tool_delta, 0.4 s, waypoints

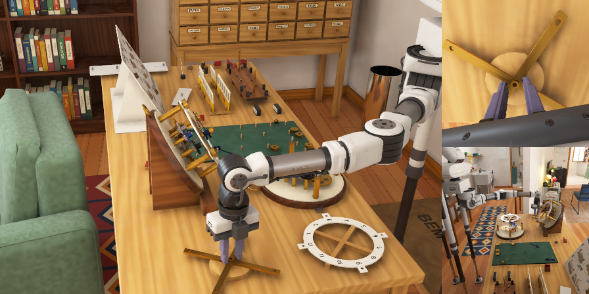R 39 813 977, 0 100 0, 89 0 45, 25. Base. Camera 848, 1 48 88, 100 -2 0

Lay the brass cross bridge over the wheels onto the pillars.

R501500505500500501475 B500500500
